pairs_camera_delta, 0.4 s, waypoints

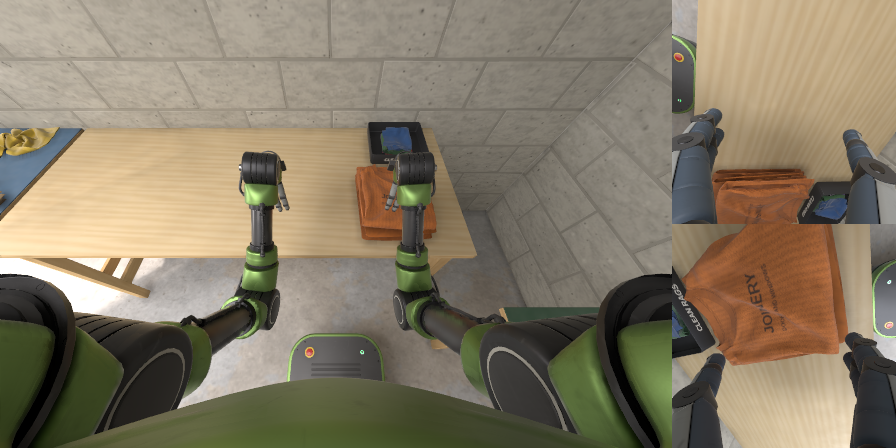R 194 -122 747, 0 31 95, -21 93 -30, 126, tips 0 -75 145, 12 74 147, -12 74 147. L -186 -123 747, 0 31 95, -21 -93 30, 126, tips 0 75 145, 12 -74 147, -12 -74 146. Base. Head 0 58. Camera 771, 0 -53 -85

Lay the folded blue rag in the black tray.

R: position x=-1 y=+2 z=-3 rotation rx=-0.2 ry=+0.1 rz=-0.1 grip=-1 thumb thumb_x=+0 thumb_y=+1 thumb_z=+0 index index_x=+0 index_y=+0 index_z=+0 middle middle_x=+0 middle_y=+0 middle_z=+0 | L: position x=-1 y=+2 z=-3 rotation rx=-0.4 ry=+0.3 rz=+0.5 thumb thumb_x=+0 thumb_y=+0 thumb_z=+0 index index_x=+0 index_y=+0 index_z=+0 middle middle_x=+0 middle_y=+0 middle_z=+0 | base forward=-1 left=+0 turn_left=+0.0
